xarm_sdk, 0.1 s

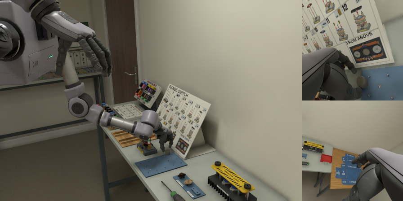R 325 -310 599, 0 0 -100, 100 0 0, 96, tips 15 -12 123, 26 105 124, 5 106 125, -16 106 122, -40 102 103. L 480 344 37, 1 3 -100, -50 -86 -3, 20, tips 15 -22 124, 23 -71 125, 5 -43 74, -11 -40 66, -27 -38 60. Base. Camera 550 -956 752, -10 94 -33, 100 9 -4
right.set_servo_cartesian([325.2, -310.3, 598.9, 180.0, 0.0, 90.0])
right.set_gripper_position(850)
right.move_thumb(15.0, -12.0, 123.1)
right.move_index(25.9, 105.4, 124.4)
right.move_middle(5.0, 106.3, 125.3)
right.move_ring(-16.1, 106.2, 121.7)
right.move_little(-39.7, 102.0, 103.2)
left.set_servo_cartesian([480.3, 344.2, 37.4, -178.3, 0.1, -30.3])
left.set_gripper_position(180)
left.move_thumb(14.8, -22.0, 124.4)
left.move_index(22.7, -71.2, 125.5)
left.move_middle(5.0, -43.4, 74.0)
left.move_ring(-11.3, -39.7, 65.5)
left.move_little(-27.1, -37.8, 59.7)
base.move(0.0, 0.0, 0.0)

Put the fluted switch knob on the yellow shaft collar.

right.set_servo_cartesian([325.1, -310.5, 598.7, 180.0, 0.0, 90.0])
left.set_servo_cartesian([483.5, 341.7, 24.4, -178.3, 0.0, -30.3])
left.set_gripper_position(178)
left.move_thumb(14.9, -22.0, 124.4)
left.move_index(22.1, -70.6, 125.4)
left.move_middle(5.0, -43.5, 73.5)
left.move_ring(-11.4, -39.7, 65.6)
left.move_little(-27.1, -37.8, 59.8)
base.move(0.0, -0.1, 0.0)
